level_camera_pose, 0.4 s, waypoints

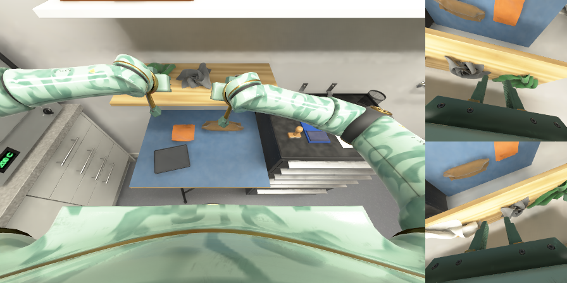R 35 342 420, -19 61 77, -97 -21 -7, 35. L -188 340 451, 0 68 74, -100 0 0, 35. Base. Head 0 58. Camera 1582, 0 85 53, 100 0 0
R509585355481561577403479493035 L453585363500568574400500500035 B500500500 E500500

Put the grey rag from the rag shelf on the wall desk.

R506584367475562574405499468035 L456590389499572570400501498035
